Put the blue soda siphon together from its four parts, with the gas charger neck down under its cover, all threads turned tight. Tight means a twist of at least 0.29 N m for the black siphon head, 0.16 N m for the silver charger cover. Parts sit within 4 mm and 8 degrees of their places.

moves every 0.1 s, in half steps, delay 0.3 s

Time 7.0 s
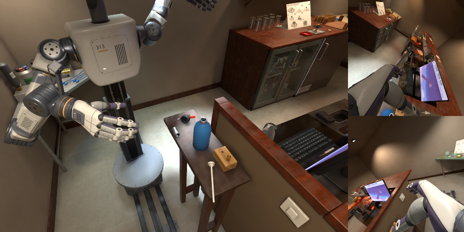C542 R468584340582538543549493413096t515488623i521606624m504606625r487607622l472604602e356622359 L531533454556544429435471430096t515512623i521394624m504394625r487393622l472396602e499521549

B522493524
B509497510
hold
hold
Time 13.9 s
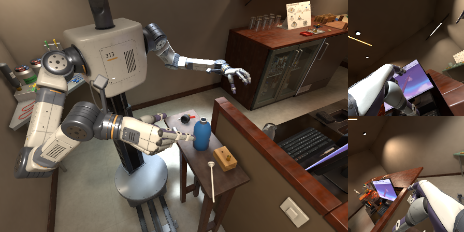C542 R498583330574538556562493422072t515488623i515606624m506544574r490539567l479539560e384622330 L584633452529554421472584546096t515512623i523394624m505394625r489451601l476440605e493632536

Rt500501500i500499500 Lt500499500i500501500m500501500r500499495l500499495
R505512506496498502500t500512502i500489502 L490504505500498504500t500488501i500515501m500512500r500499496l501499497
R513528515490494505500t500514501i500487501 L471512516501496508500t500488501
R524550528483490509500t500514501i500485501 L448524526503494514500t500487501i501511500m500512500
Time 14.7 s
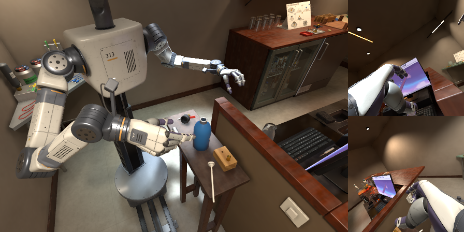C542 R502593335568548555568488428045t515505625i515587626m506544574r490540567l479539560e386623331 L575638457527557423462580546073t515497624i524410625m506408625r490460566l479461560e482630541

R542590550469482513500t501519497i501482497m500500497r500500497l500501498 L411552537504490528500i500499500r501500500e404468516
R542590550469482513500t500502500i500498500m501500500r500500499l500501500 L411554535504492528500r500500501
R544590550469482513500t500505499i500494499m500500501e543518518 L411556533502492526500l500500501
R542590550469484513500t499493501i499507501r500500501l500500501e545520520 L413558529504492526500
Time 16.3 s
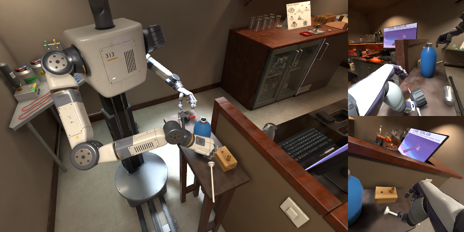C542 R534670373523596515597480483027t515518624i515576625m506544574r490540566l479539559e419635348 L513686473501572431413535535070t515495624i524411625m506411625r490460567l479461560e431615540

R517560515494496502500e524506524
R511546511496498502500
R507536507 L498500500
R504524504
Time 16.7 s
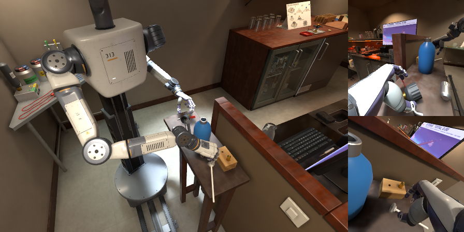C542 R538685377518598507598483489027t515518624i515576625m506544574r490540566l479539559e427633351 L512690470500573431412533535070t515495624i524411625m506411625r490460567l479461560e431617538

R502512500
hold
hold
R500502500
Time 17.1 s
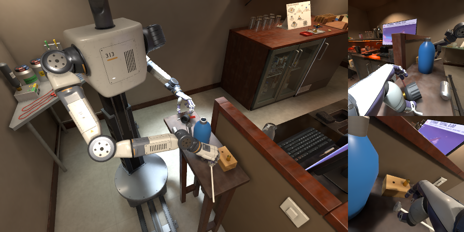C542 R539690378518598507598483490027t515518624i515576625m506544574r490540566l479539559e428634353 L512690470500573431412533535070t515495624i524411625m506411625r490460567l479461560e431617538

R502518502
R506534504
R507542507
R508540505t500505500i500495500
R506534502
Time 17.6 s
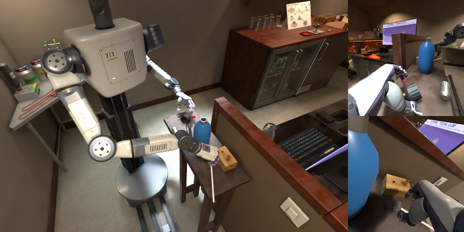C542 R540691378518598507598483490027t515518624i515576625m506544574r490540566l479539559e429634354 L512690470500573431412533535070t515495624i524411625m506411625r490460567l479461560e431617538

R504526502500498498500t500505500i500495500
R502516502t500504500i500495500
Rt500504500i500495500
Rt500502499i500497499
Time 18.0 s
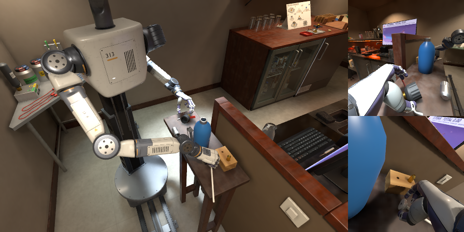C542 R541700379518598507598483490021t515522624i515572625m506544574r490540566l479539559e431636358 L512690470500573431412533535070t515495624i524411625m506411625r490460567l479461560e431617538

Rt501506498i501493498m500500498r500501499l500500499
Rt501511497i502488497m500500497r500500497l501500497
Rt501512497i501488497m500500497
Rm500500497r500500497l501501497
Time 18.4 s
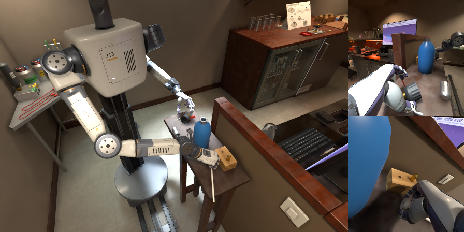C542 R541701379518598507598482491018t515524625i515570626m506544574r490540566l479539559e431636359 L512690470500573431412533535070t515495624i524411625m506411625r490460567l479461560e431617538

Rt501512498m500500497r500500497
Rm500500497r500500497l500500498
Rm500500497r500500497l500500498
hold
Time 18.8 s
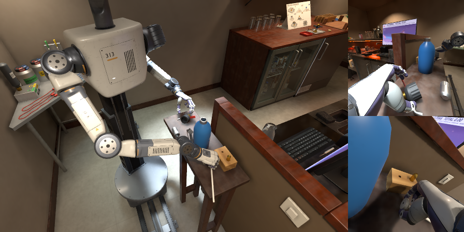C542 R541701379518598507598482491017t515525624i515569625m506544570r490540562l479540556e431636359 L512690470500573431412533535070t515495624i524411625m506411625r490460567l479461560e431617538

R500490500m500500497r500501497l500501498
R500474500
R498452498502502498500m500500497l500501498
R494436496510504497500m500501498r500501499
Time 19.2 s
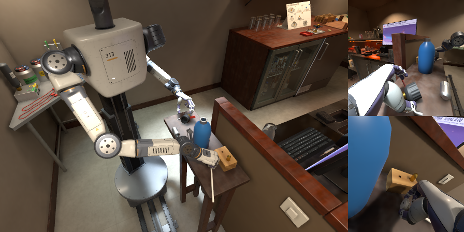C542 R541701379518598507598482491017t515525624i515569625m506544567r490540559l479540553e431636359 L512690470500573431412533535070t515495624i524411625m506411625r490460567l479461560e431617538

R490426495521506494500e473494468
R486418495529506492500e465494465
R486418499535508491500t500512497r499502499
R488418501537508489500
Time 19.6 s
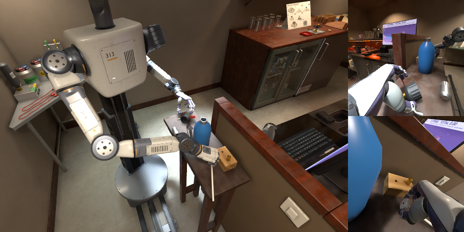C542 R541693379520598509598481489017t515525624i515569625m506544564r490541557l478542551e429634355 L512690470500573431412533535070t515495624i524411625m506411625r490460567l479461560e431617538

R488418505539508489500
R487418509539508489500
R489416513539508489500
R489418515539506489500
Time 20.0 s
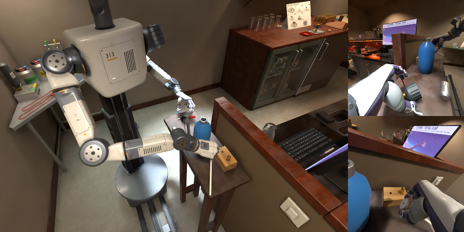C542 R538674380528591532595478478017t515525624i515569625m506545563r490543556l478542551e421633347 L512690470500573431412533535070t515495624i524411625m506411625r490460567l479461560e431617538

R490416519539506489500
R490416521539506491500
R492414525541504491500e488510505
R492414527541504491500e491512509
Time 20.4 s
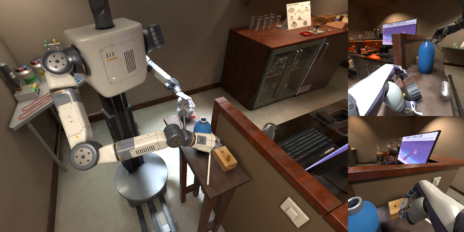C542 R536656383537577553592479467017t515525624i515569625m506545563r490543556l478542551e416633345 L512690470500573431412533535070t515495624i524411625m506411625r490460567l479461560e431617538

R491412531541502491500e493514511
R491410533539502491500
R491410535539502491500
R491412541539500491500
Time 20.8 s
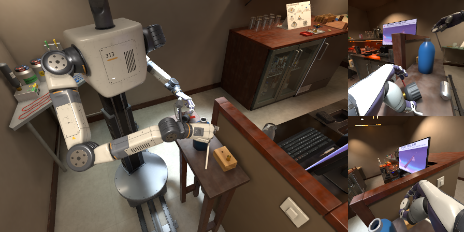C542 R535641388542560568590483459017t515525624i515569625m506545563r490543556l478542551e414635346 L512690470500573431412533535070t515495624i524411625m506411625r490460567l479461560e431617538

R492414546541500491500
R494420548539500491500
R494428548537498493500
R496440548533498493500
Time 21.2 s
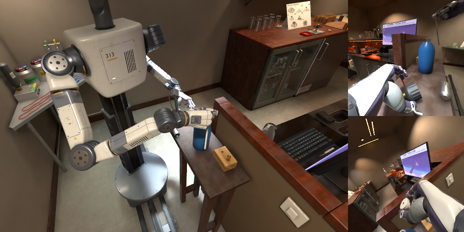C542 R533622396546536581588489454017t515525624i515569625m506545563r490543556l478542551e414638349 L512690470500573431412533535070t515495624i524411625m506411625r490460567l479461560e431617538

R496458546527498494500
R499478542523498494500
R499498532516498495500
R500516520510498497500
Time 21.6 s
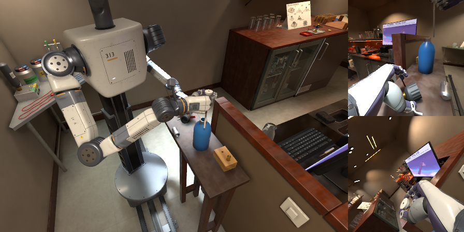C542 R532605407547510588588497453017t515525624i515569625m506545563r490543556l478542551e418644360 L512690470500573431412533535070t515495624i524411625m506411625r490460567l479461560e431617538

R499518508
hold
R500504500
hold
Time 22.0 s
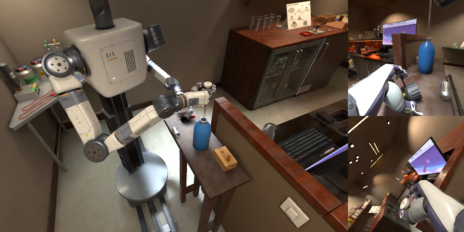C542 R532604412546500589589499454017t515525624i515569625m506545563r490543556l478542551e417646364 L512690470500573431412533535070t515495624i524411625m506411625r490460567l479461560e431617538

hold
R498514502500500502500
R498532504
R498556504e477510506
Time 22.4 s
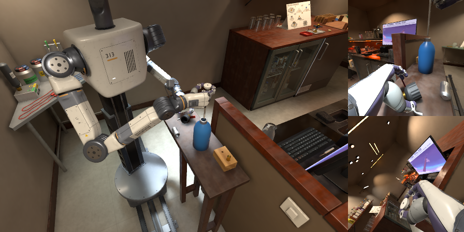C542 R532605413546500589589499454017t514525624i515569625m506545563r490543556l478542551e417646364 L512690470500573431412533535070t515495624i524411625m506411625r490460567l479461560e431617538

R500570500
R500582500
R500582500
R500582500
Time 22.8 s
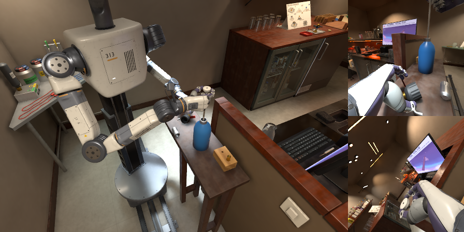C542 R531611413546500589589500454017t515525624i515569625m506545563r490543556l478542551e415647365 L512690470500573431412533535070t515495624i524411625m506411625r490460567l479461560e431617538

R500580500
R500572502
R502564500
R502562498
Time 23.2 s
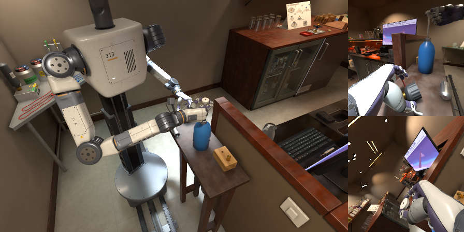C542 R532629413546500589589500454017t514525624i515569625m506545563r490543556l478542551e410646359 L512690470500573431412533535070t515495624i524411625m506411625r490460567l479461560e431617538

R501566492
R498564496
R498550502
R500536504
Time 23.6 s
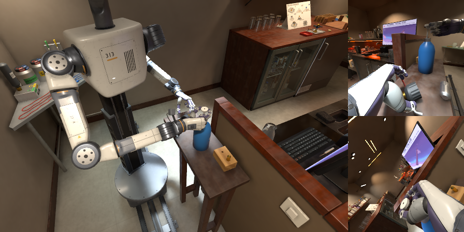C542 R532643413546500589589500454017t514525624i515569625m506545563r490543556l478542551e417631344 L512690470500573431412533535070t515495624i524411625m506411625r490460567l479461560e431617538

R500526502
R500520500t500508499i501492499
R500510500t500502500i500498500
Rt500498500i500501500
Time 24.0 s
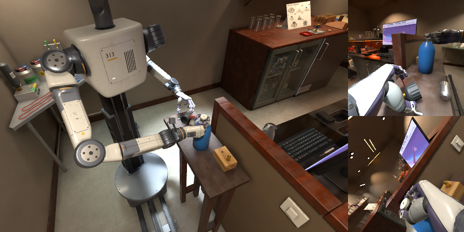C542 R532652413546500589589500454017t514525624i515569625m506545563r490543556l478542551e420630344 L512690470500573431412533535070t515495624i524411625m506411625r490460567l479461560e431617538

Rt500497500i500503500
Rt500493500i500506500m500500501r500499501l500500501
Rt500491500i500510500m500499505r500498504l501498503
Ri500507500m500498507r500499503l501498505
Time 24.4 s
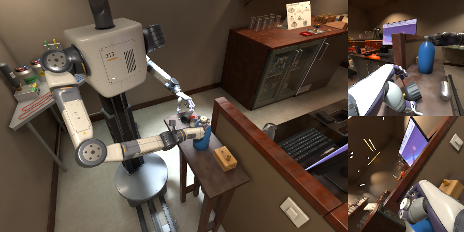C542 R532654413546500589589500454019t515524624i514571625m506545563r490543556l478542551e421629344 L512690470500573431412533535070t515495624i524411625m506411625r490460567l479461560e431617538

Rm500499507r500499506l500499503
Ri501500500m500500506
Rr500500504l500500502
Rr500500502
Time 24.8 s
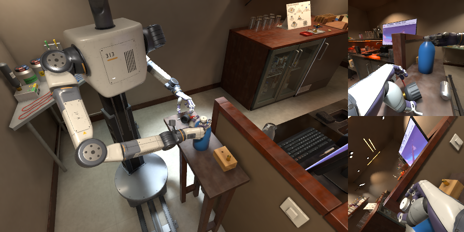C542 R532654413546500589589500454032t514515624i514580625m506543568r490541559l479540554e421630344 L512690470500573431412533535070t515495624i524411625m506411625r490460567l479461560e431617538

Rr500500502
Rl501500502
hold
Rr500499501
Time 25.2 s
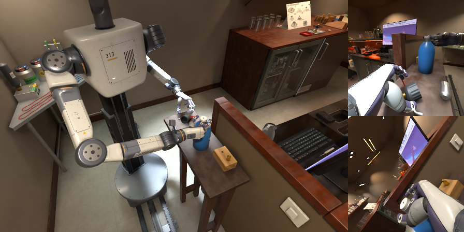C542 R532654413546500589589500454033t514514624i515580625m506543574r490541564l478540557e421630344 L512690470500573431412533535070t515495624i524411625m506411625r490460567l479461560e431617538

Rl500499501
R495500488 L501510492
R486500471t501498500i500502500 L501522482
R478502456t501486500i500514500 L500530474
R474502446500502500500t501476499i500522500 L500530472t500497500i500503500m500502500
R477520442498510502500t500478498i500518499 L500524476500500502500t500495500i500505500m500505500
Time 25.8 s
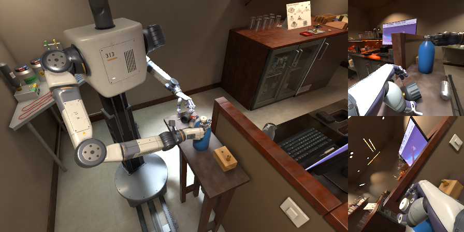C542 R531654412546500589589500454033t514514624i515580625m506543574r490540566l478539559e421629344 L512691469500573431412533535070t515495624i524411625m506411625r490460567l479461560e431618538

R481542440496520504500i500511498 L500520480t500495500i500505500m500505500
R481562460496526504500t500496499 L499514488t500495500i500505500m500505500
R479572484494530503500e446570550 Lt500495500i500505500m500505500
R477572506494528503500 Lt500496500i500505500m500505500
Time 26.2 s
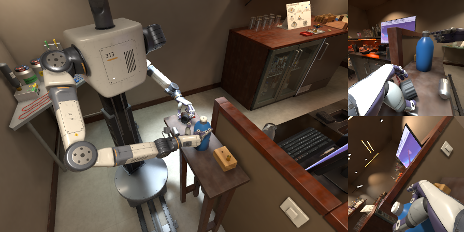C542 R526658399551502586586501448069t515489623i515601625m506543574r490540566l478539559e413628339 L512697464499573431412532535061t515491624i524415625m506415625r490460567l479461560e433624535

R475566516496526504500 Lt500496500i500505500m500505500
R478556522496520504500 Lt500496500i500505500m500505500
R482544523496516502500 Lt500501500i500499500m500505500
R492530521498510502500 Lt500492499i500503500m500503499r500500499l500500499
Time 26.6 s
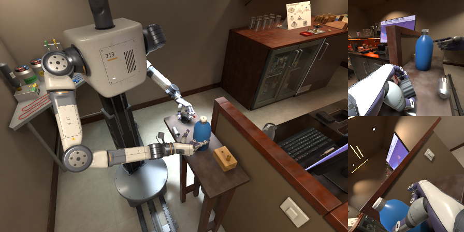C542 R522672398567507574574500433071t515488623i515604624m506543574r490540566l478539559e403641349 L512698463499573431412532535051t515487624i524420625m506421625r490460567l479461560e433624534

R499518518500506502500 Lt501479497i499509499m500508498r500500497l501500497
R503508512 Lt502468493i499515498m500513496
R502502504500502500500 Lt502468492i499515497m499514495r500500497l501499497
Lt502468492i498518497m499517495r500500497
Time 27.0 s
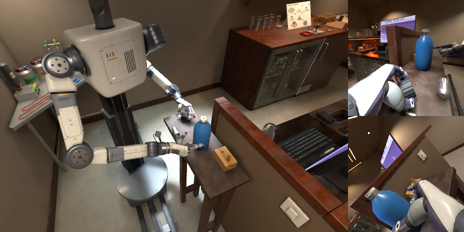C542 R520679402572509569569500428071t515488623i515604624m506543574r490540566l478539559e400647357 L512698463499573431412532535049t515486624i524422625m506423625r490460565l479461559e433624534

R500500500 Lr500500497l500500498
Lt502468492r500500497l500500498
Li499517497r500500497l500500498
hold
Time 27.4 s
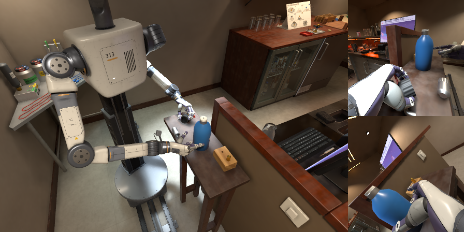C542 R520680402573509568568500427071t515488623i515604624m506543574r490540566l478539559e400647358 L512698463499573431412532535047t515485624i523422625m506423625r490460562l479460555e433624534

Lm500515496r500499497l500499498
hold
hold
Lr500499499l500499499
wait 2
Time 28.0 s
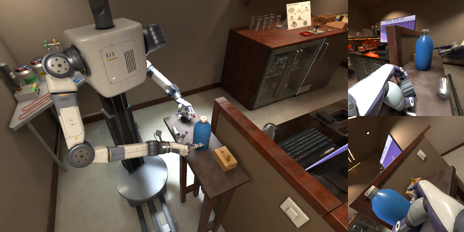C542 R520680402573509568568500427071t515488623i515604624m506543574r490540566l478539559e400647358 L512698463499573431412532535047t515485624i524423625m506423625r490458556l478458551e433624535

Lr499499499
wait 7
L500482500
L500464500500502498500
L506446498501506492500
L512438495503510484500
L519436492504514474500e495486508
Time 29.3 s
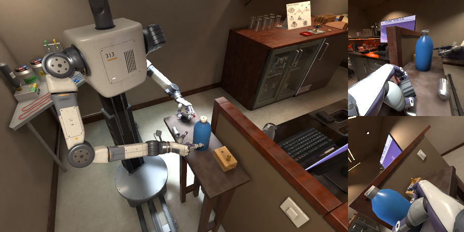C542 R520680402573509568568500427071t515488623i515604624m506543574r490540566l478539559e400647358 L512696463499573431412532535047t515485624i524423625m506423625r490458556l478458551e433623535

L521438490505518468500
L521444488505520464500
L521448486505520464500
L519452484505520464500
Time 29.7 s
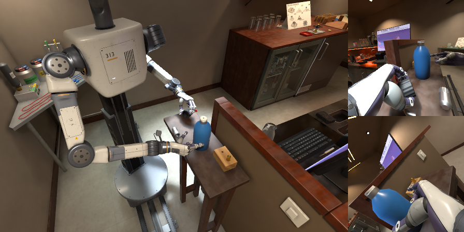C542 R520680402573509568568500427071t515488623i515604624m506543574r490540566l478539559e400647358 L515683462504574433422544544047t515485624i524423625m506423625r490458556l478458551e433619539

L518454481505520466500
L518458481505518466500
L518460479505520464500
L516460479505520464500
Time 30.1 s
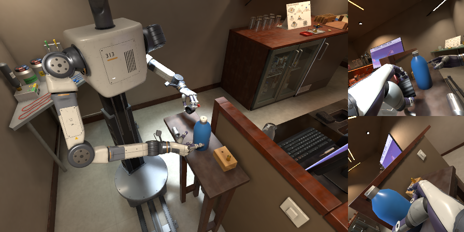C542 R520680402573509568568500427071t515488623i515604624m506543574r490540566l478539559e400647358 L519673459513575435442559556047t515485624i524423625m506424625r490458556l478458551e435620539

L516462479507520464500
L514464479505520466500
L514466477505520466500e520520496
L512468477505520466500
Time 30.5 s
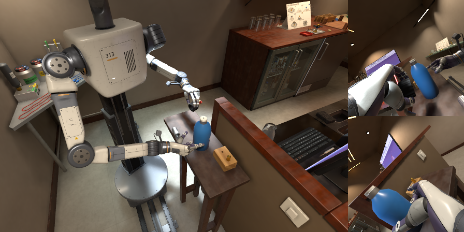C542 R520680402573509568568500427071t515488623i515604624m506543574r490540566l478539559e400647358 L523666455521573435463567564047t515485624i524423625m506424625r490458556l478458551e438622539

L512470473505520464500
L512470473505520464500
L510472473507518464500
L510474473507520466500
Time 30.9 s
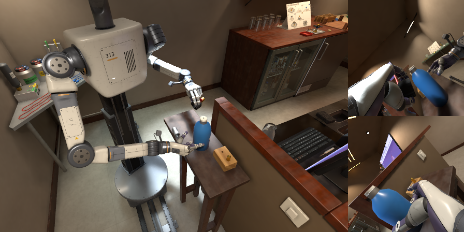C542 R520680402573509568568500427071t515488623i515604624m506543574r490540566l478539559e400647358 L526659451530570435489571570047t515485624i524423625m506424625r490458556l478458551e443625539

L508476473505520466500
L508476471505520464500
L509478469505520464500
L509480469507520466500
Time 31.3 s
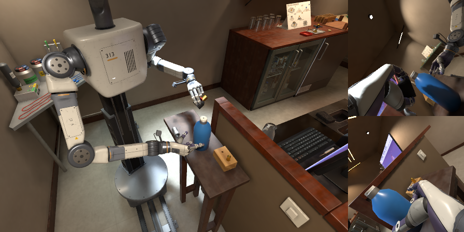C542 R520680402573509568568500427071t515488623i515604624m506543574r490540566l478539559e400647358 L529653444538563432519566573047t515485624i524423625m506424625r490458556l478458551e451629539

L507480468507520466500
L505482466505520466500
L505484466505520464500
L505486464505520464500t504467491r500499500
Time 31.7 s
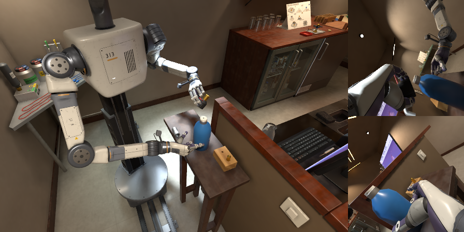C542 R520680402573509568568500427071t515488623i515604624m506543574r490540566l478539559e400647358 L530649438542557430541557571047t515485624i524423625m506424625r490458556l478458551e458631539

L505488464505520466500
L503490462507520466500
L503492462507520464500e549512486
L501494462505518466500e547512484
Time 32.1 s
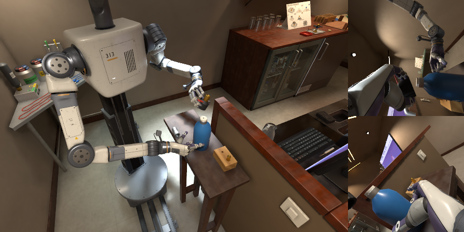C542 R520680402573509568568500427071t515488623i515604624m506543574r490540566l478539559e400647358 L531645430545548425566539565047t516485624i524423625m506424625r490457556l478458551e470634538

L499496464505518468500e547510484
L499500466504518470500
L501504468504516474500t501467492
L500508472504512478500
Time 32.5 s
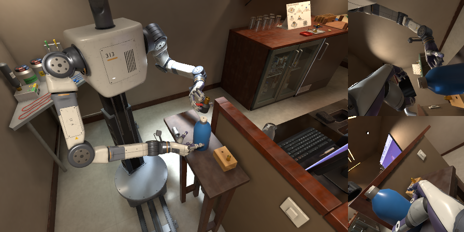C542 R520680402573509568568500427071t515488623i515604624m506543574r490540566l478539559e400647358 L532644423546541421579522557047t516485624i524423626m506424625r490457556l478458551e478636535

L498510478503510482500
L497512484503506488500
L499514488501504492500
hold
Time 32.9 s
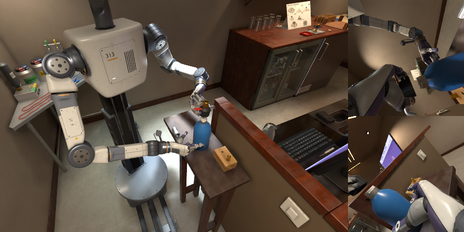C542 R521680402573509568568500427071t515488623i515604624m506543574r490540566l478539559e400647358 L532645416544535417587504548047t516485625i524423626m506424625r490457556l478458551e487638532

hold
hold
hold
hold
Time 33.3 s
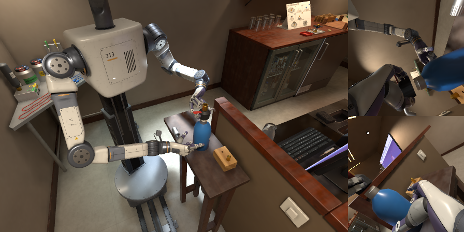C542 R520680402573509568568500427071t515488623i515604624m506543574r490540566l478539559e400647358 L532647415544534417588501547047t516485625i524423626m506424625r490457556l478458551e488639531

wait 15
Lt501467491
hold
hold
hold
hold
hold
hold
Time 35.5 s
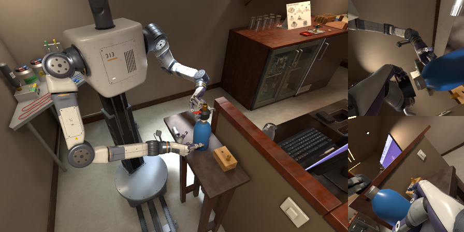C542 R520680402573509568568500427071t515488623i515604624m506543574r490540566l478539559e400647358 L532647415544534417588501547047t515485624i524423626m506424625r490457556l478458551e488639531

L498506500504500498500
L498514500506500498500
L498520500
L500522500502500500500
L500520500
L500520500
L500520500
